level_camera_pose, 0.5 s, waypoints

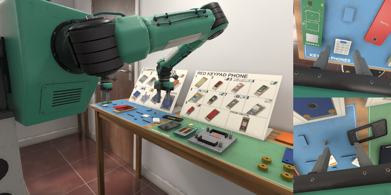R 101 221 928, 0 100 0, 70 0 -71, 54. L -278 260 1105, 0 100 -1, 70 -1 -71, 50. Base. Camera 305, 1 21 98, 100 -3 0
R525555482500600500570500429054 L431565526500600499570499429050 B500500500

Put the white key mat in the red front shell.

L431571526499600499570500428050
